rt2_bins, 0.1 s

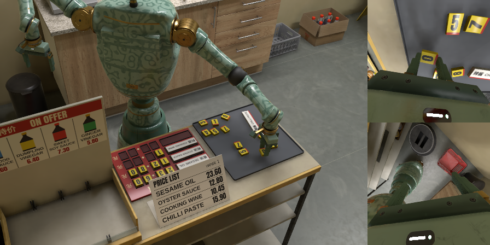R 273 -388 1100, 0 0 -100, 0 -100 0, 110. L 295 672 848, 0 0 -100, -89 -45 0, 39. Base. Camera 1574 554 2140, -72 -15 -68, -22 97 3

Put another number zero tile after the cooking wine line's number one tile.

0 128 128 128 128 128 128 0 133 111 130 129 128 130 254 128 128 128
